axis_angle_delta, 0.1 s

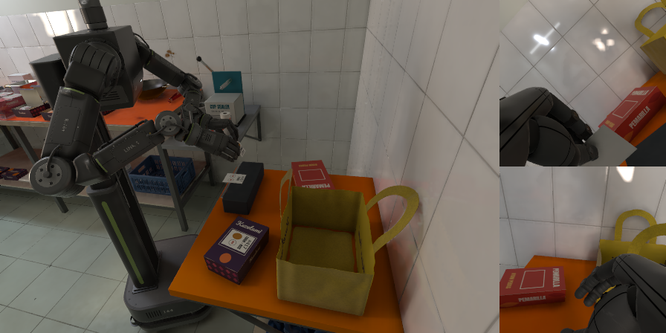R 401 -310 236, 44 44 -79, 77 -63 8, 34, tips 13 16 104, 18 62 105, 3 62 105, -11 63 103, -23 65 92. L 435 -94 161, 52 -25 -82, -74 36 -57, 0, tips 13 -33 105, 18 -44 105, 3 -43 106, -10 -38 102, -23 -40 92. Base. Camera 357 -1030 622, 12 84 -53, 98 -19 -8

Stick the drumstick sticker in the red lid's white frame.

right position: 0.0 0.0 0.0; thumb: 0.0 0.0 0.0; index: 0.1 0.0 0.0; middle: 0.0 0.0 0.0; ring: 0.0 0.0 0.0; little: 0.0 0.0 0.0
left position: 0.0 0.3 0.1; rotation: 0.21 -0.69 0.69 0.1; thumb: 0.0 -0.6 -0.2; index: 0.0 0.3 -0.1; middle: 0.0 0.2 -0.1; ring: 0.0 0.0 0.0; little: 0.0 0.0 0.0
base: 0.0 0.0 0.0
